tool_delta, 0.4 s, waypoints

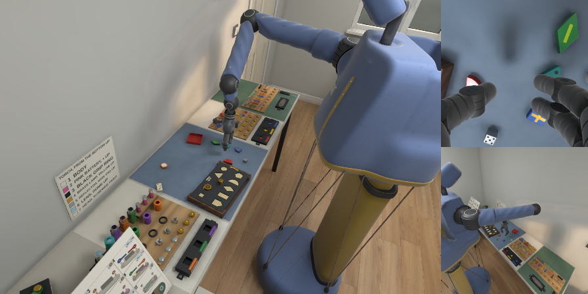R 108 1006 1256, 0 100 -1, 20 1 98, 43, tips 0 -33 177, 15 32 178, -15 32 178. Base. Camera 1901, 5 63 77, 100 -7 0

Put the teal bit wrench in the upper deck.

R504556519499500490501t500500500i500500500m500500500 B500500500
